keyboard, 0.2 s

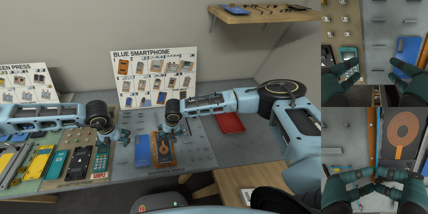R 48 582 301, -1 100 7, -99 0 -12, 3, tips 18 -9 109, 19 10 109, -19 7 108, -19 -6 108. L -198 525 226, 0 100 0, 99 0 12, 60, tips 19 38 120, 19 -38 120, -19 -38 120, -19 38 120. Base. Head -8 50. Camera 600, 0 77 64, 100 0 0

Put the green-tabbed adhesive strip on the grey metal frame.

R> x3 index 0 2 2 L> x1
